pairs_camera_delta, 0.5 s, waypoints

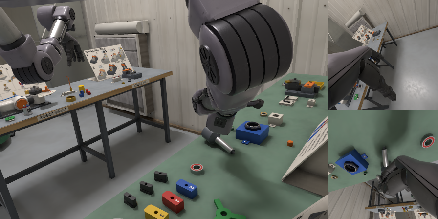R 206 25 827, 22 -23 95, -18 95 27, 8, tips 15 33 124, 21 56 125, 5 57 125, -12 42 56, -28 40 51. L -407 -220 1110, 8 93 36, -10 37 -93, 96, tips 15 12 123, 26 -105 124, 5 -106 125, -16 -106 122, -40 -102 103. Base. Camera 455, -8 -93 -36

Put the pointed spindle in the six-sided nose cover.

R: position x=+31 y=-11 z=+10 rotation rx=-2.5 ry=-4.7 rz=-32.3 grip=-8 thumb thumb_x=+5 thumb_y=+35 thumb_z=-18 index index_x=-2 index_y=-20 index_z=-10 middle middle_x=+0 middle_y=-18 middle_z=-10 ring ring_x=+0 ring_y=+0 ring_z=+0 little little_x=+0 little_y=+0 little_z=+0 | L: position x=+0 y=+0 z=+0
